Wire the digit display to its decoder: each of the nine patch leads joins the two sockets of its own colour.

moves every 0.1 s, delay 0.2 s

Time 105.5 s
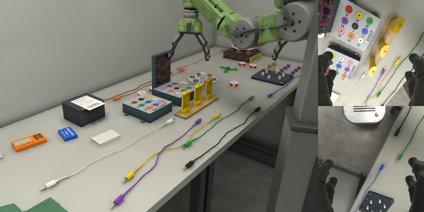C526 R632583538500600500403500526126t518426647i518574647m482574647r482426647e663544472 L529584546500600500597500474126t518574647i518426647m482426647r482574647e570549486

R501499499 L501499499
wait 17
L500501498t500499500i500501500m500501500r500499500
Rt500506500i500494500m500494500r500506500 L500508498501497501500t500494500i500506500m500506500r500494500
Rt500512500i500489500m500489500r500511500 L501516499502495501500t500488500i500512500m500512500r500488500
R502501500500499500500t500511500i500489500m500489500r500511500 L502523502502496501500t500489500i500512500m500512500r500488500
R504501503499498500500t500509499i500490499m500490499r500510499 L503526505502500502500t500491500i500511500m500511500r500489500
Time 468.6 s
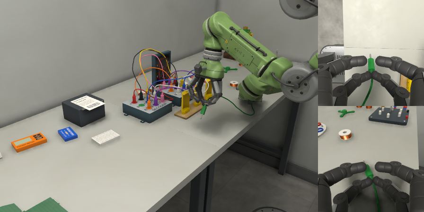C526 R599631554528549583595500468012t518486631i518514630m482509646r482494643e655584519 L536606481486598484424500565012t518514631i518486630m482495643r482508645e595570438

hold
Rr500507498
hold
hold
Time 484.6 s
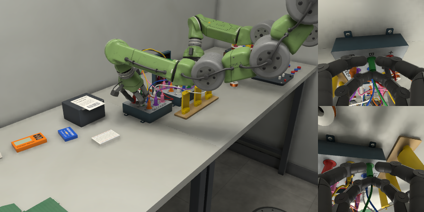C526 R535619571489589457590490458012t518486631i518514630m482506645r482496644e605564554 L479620517523588542427488567012t518514631i518486630m482497644r482508644e536572464

Rr500506495 Lm500512492
Rr500505495 Lm500511495
Lm500509497
R501500500r500507496
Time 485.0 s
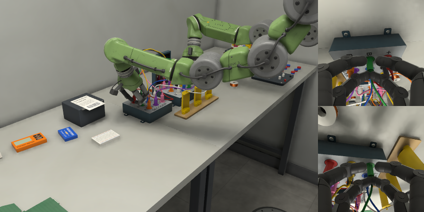C526 R535619571490590457590490458011t518486631i518514630m482505645r482494644e605563553 L478619518523589541427488567012t518514631i518486630m482493643r482504643e536572465

Lm500491503r500509503
Lm500491503r500512503
L503501500
Lm500494502
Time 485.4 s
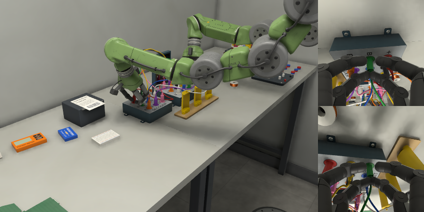C526 R535619571491590457590490458012t518486631i518514630m482504644r482494644e605563553 L478619518523589540427488567012t518514631i518486630m482491644r482506643e536572465

Lm500497501r500503501
Lm500498501
hold
Lm500499500
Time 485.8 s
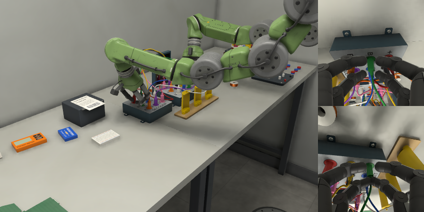C526 R535619571491590457590490458012t518486631i518514630m482504644r482493644e605563553 L479620518523589540427488567012t518514631i518486630m482484646r482516646e536572465

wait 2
Rm500510502r500490503
Rm500511502
Rm500511502
Rr500493502
Rr500497501
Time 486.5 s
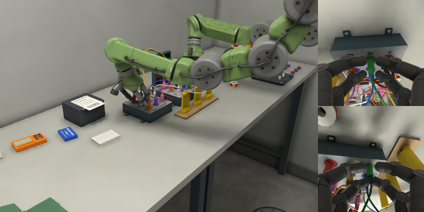C526 R535619571490590457590490458012t518486631i518514630m482510645r482489645e605563553 L479620518523589540427488567012t518514631i518486630m482485646r482516646e536572465

hold
Rr500499500
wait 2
R501493501 L500492499
R502484502 L500483497
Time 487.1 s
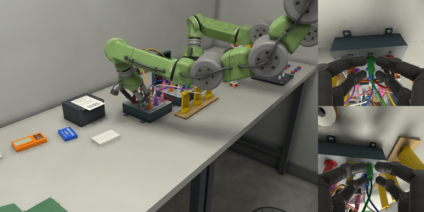C526 R535619571490590457590490458011t518486631i518514630m482516646r482485646e605563553 L479620518523589540427488567012t518514631i518486630m482485646r482516646e536572465

R502472504 L499472495
R504466506 L498465494
R506465511 L495462493
R508469516 L491464492
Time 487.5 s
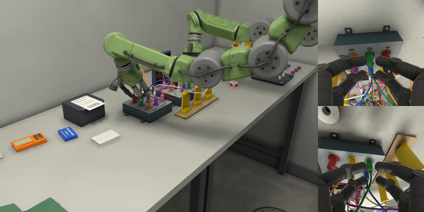C526 R535613572490590457590490458011t518486631i518514630m482516646r482484646e605560554 L478613517523589540427488567012t518514631i518486630m482484646r482516646e535570464

R512477525 L484467490
R517484533 L478469488
R522491542 L473471487
R525495547 L470473486
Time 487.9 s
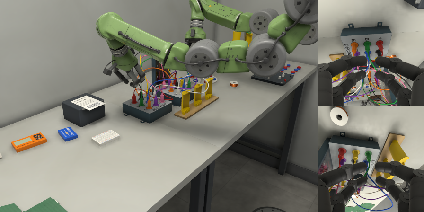C526 R539599581490590458590490458011t518486631i518514630m482516646r482484646e605550560 L472596513523589540427488567012t518514631i518486630m482484646r482516646e528557464

R526497549 L468473485
R524497545 L470474486
R516498527 L483484491
R507499509e500504507 L496494496e495492500
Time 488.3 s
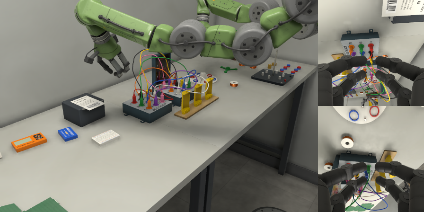C526 R549597602490590457590490458011t518486631i518514630m482516646r482484646e608542572 L458585507523589540427489567012t518514631i518486630m482484646r482516646e516541462

hold
L502498499
hold
hold
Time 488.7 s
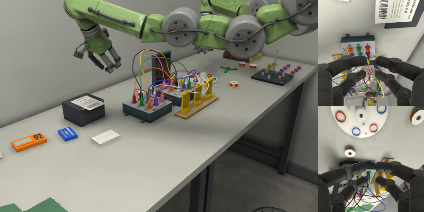C526 R552597606490590457590490458011t518486631i518514630m482516646r482484646e608543574 L455582505523589540427489567012t518514631i518486630m482484646r482516646e515539462

hold
hold
hold
hold
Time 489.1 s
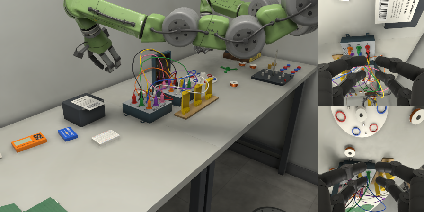C526 R552597606491590457590490458011t518486631i518514630m482516646r482484646e608543574 L455582506523589540427488567012t518514631i518486630m482484646r482516646e515539462

hold
hold
hold
hold
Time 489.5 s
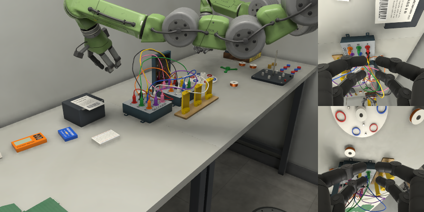C526 R552597606491590457590490458011t518486631i518514630m482516646r482484646e608543574 L455582506523589540427488567012t518514631i518486630m482484646r482516646e515539462

done
